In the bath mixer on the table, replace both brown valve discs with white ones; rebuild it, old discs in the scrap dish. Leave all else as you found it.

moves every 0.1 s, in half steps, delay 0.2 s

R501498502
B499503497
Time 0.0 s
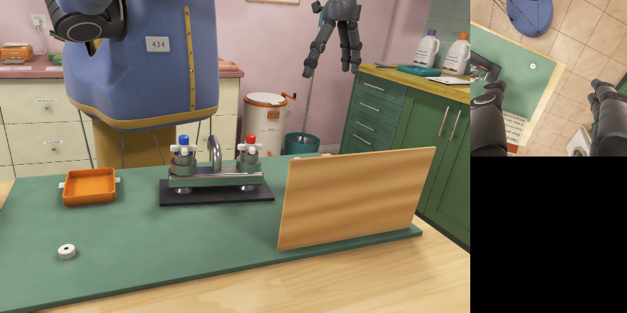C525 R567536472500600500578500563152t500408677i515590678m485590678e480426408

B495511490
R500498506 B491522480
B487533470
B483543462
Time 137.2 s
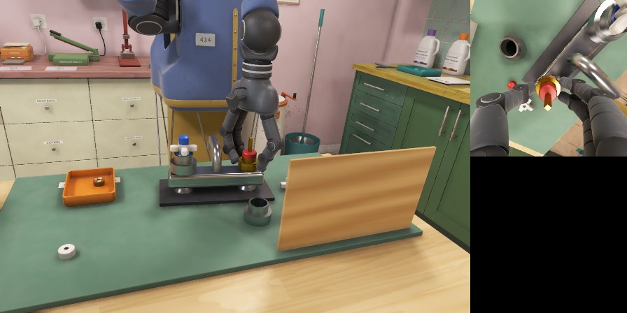C525 R515579417500600500427500569042t500465677i515528678m485529678e420440440

R503498503500598500500t500510497i500492497m500490497
R503498501498602501500m500491498e490532484
R503498501498604501500i500493498
R503496503500604500500t500508498e491530486
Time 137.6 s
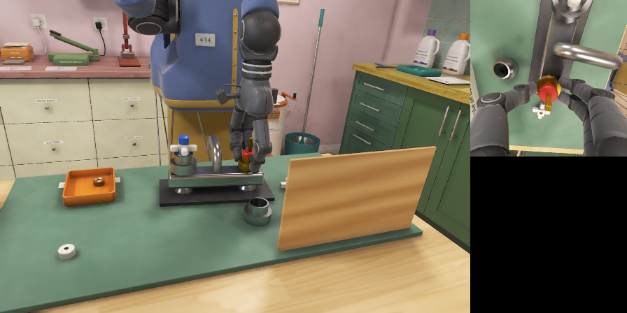C525 R515579417500600500474500597039t500467676i515528678m485528678e418445437

R503498501500600500500
R501498502500598500500e495528487
R501498502500596500500
R503498501500594500500e495516493
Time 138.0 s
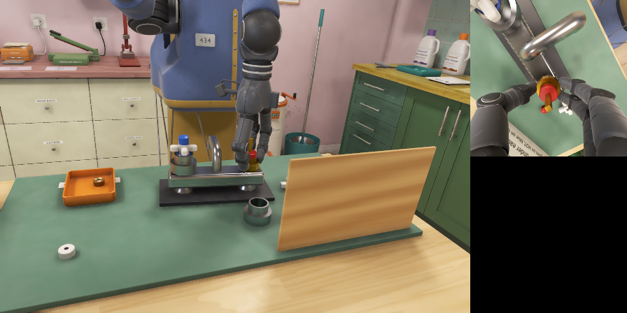C525 R515579417500600500554500584039t500467676i515528678m485528678e415452434

R503498501500592500500e499508496
R501496502500594500500
R501498502500596500500e494526489
R501498502500598500500
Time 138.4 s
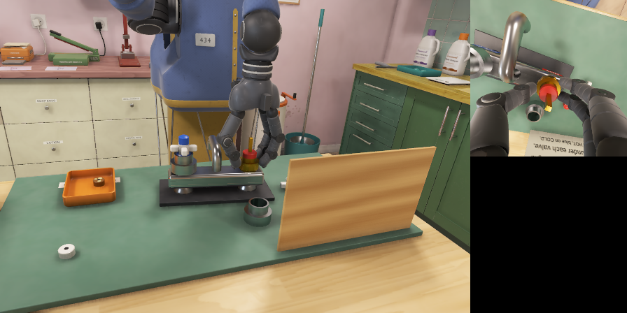C525 R515579417500600500592500539039t500467676i515528678m485528678e414454434

R501498502500596500500
R501498502500596500500e497526491
R501498502500586500500
R501496504500550500500
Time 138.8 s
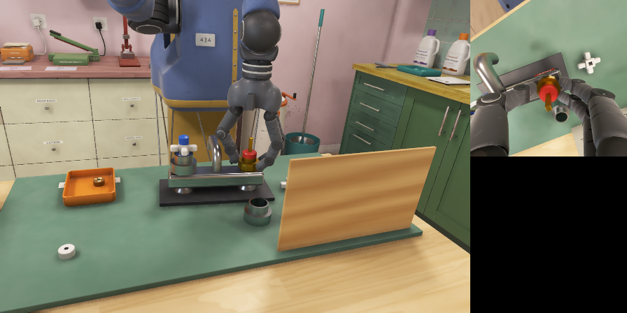C525 R515579417500600500595500469039t500467676i515528678m485528678e412460431

R501498502500516500500
hold
hold
R501498502498510501500t500511498i500491498m500490497e508484505
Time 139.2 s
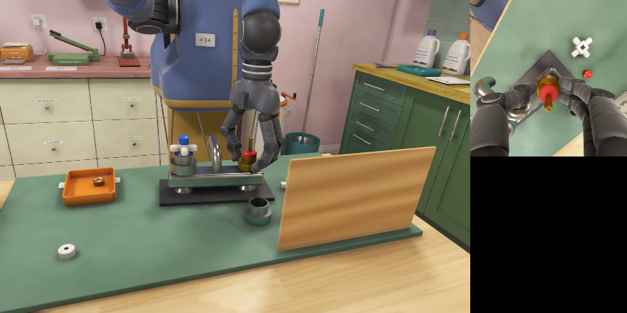C525 R515579417500600500581500441039t500467676i515528678m485528678e412462431

R501498502500518500500t500517495i500487496m500485495e512470510
R501496504500522500500t500518495i500486496m500484495
R501498504500522500500t500519494i500485496m500484495
R501498502500522500500
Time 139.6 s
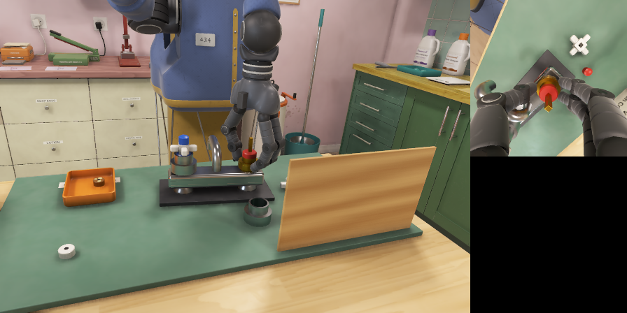C525 R515579417500600500574500433038t500467676i515527678m485528678e413458432

R501498502500522500500m500483495
R501498504500522500500e499506498
R501498504498520501500
R501498504498520501500
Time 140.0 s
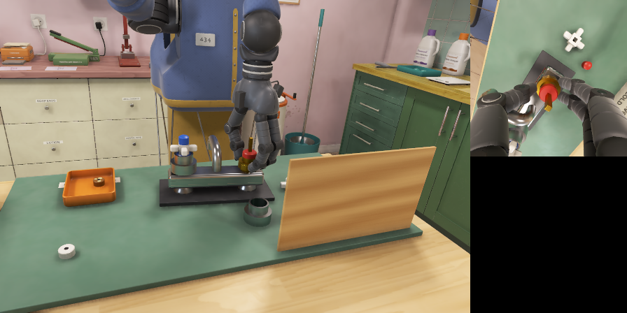C525 R515579417500600500563500422037t500468676i515527678m485528678e413459432

R501498504500522500500
R501498502500522500500
R501498502500522500500
R501498504500522500500
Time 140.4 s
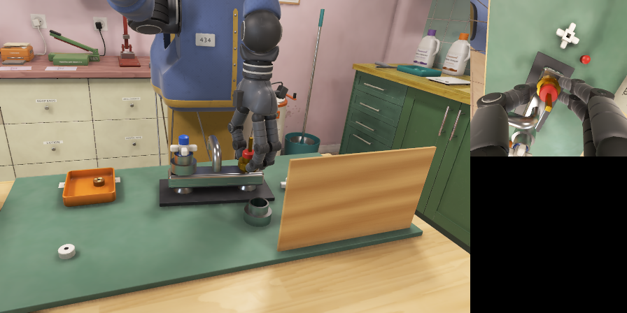C525 R515579417500600500551500414037t500468676i515527678m485528678e413459431

R501498504500520500500
R501498504498512501500
hold
hold
